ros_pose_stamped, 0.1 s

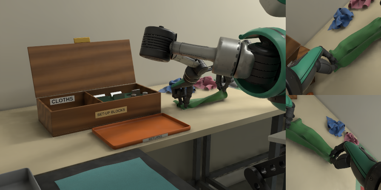R 509 -113 54, -1 0 -100, 100 7 -1, 0, tips 17 45 122, 24 58 125, 6 55 123, -10 43 56, -22 42 51. L 523 106 17, 3 0 -100, -100 7 -3, 0, tips 16 -37 125, 24 -51 126, 9 -52 124, -10 -40 61, -21 -40 55. Base. Camera -514 946 434, 82 -50 -27, -52 -85 -1
right_pose: {position: {x: 0.5087, y: -0.1132, z: 0.0539}, orientation: {x: -0.682, y: -0.731, z: 0.003, w: 0.001}}
right_gripper: {position: 0.0000}
right_thumb: {thumb_x: 0.0170, thumb_y: 0.0453, thumb_z: 0.1217}
right_index: {index_x: 0.0241, index_y: 0.0576, index_z: 0.1249}
right_middle: {middle_x: 0.0055, middle_y: 0.0548, middle_z: 0.1234}
right_ring: {ring_x: -0.0101, ring_y: 0.0427, ring_z: 0.0558}
right_little: {little_x: -0.0219, little_y: 0.0417, little_z: 0.0508}
left_pose: {position: {x: 0.5234, y: 0.1062, z: 0.0167}, orientation: {x: -0.683, y: 0.731, z: -0.011, w: 0.009}}
left_gripper: {position: 0.0000}
left_thumb: {thumb_x: 0.0156, thumb_y: -0.0372, thumb_z: 0.1250}
left_index: {index_x: 0.0244, index_y: -0.0506, index_z: 0.1258}
left_middle: {middle_x: 0.0088, middle_y: -0.0517, middle_z: 0.1241}
left_ring: {ring_x: -0.0096, ring_y: -0.0401, ring_z: 0.0606}
left_little: {little_x: -0.0211, little_y: -0.0396, little_z: 0.0546}
base: {forward: 0.0000, left: 0.0000, turn_left: 0.000}

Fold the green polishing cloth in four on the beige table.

right_pose: {position: {x: 0.5093, y: -0.1131, z: 0.0535}, orientation: {x: -0.682, y: -0.731, z: 0.003, w: 0.001}}
right_thumb: {thumb_x: 0.0188, thumb_y: 0.0671, thumb_z: 0.1105}
right_index: {index_x: 0.0206, index_y: 0.0447, index_z: 0.1194}
right_middle: {middle_x: 0.0052, middle_y: 0.0448, middle_z: 0.1182}
right_ring: {ring_x: -0.0105, ring_y: 0.0427, ring_z: 0.0556}
right_little: {little_x: -0.0213, little_y: 0.0409, little_z: 0.0515}
left_pose: {position: {x: 0.5228, y: 0.1069, z: 0.0123}, orientation: {x: -0.683, y: 0.730, z: -0.009, w: 0.008}}
left_thumb: {thumb_x: 0.0199, thumb_y: -0.0741, thumb_z: 0.1063}
left_index: {index_x: 0.0181, index_y: -0.0324, index_z: 0.1175}
left_middle: {middle_x: 0.0046, middle_y: -0.0388, middle_z: 0.1168}
left_ring: {ring_x: -0.0097, ring_y: -0.0404, ring_z: 0.0585}
left_little: {little_x: -0.0209, little_y: -0.0398, little_z: 0.0531}
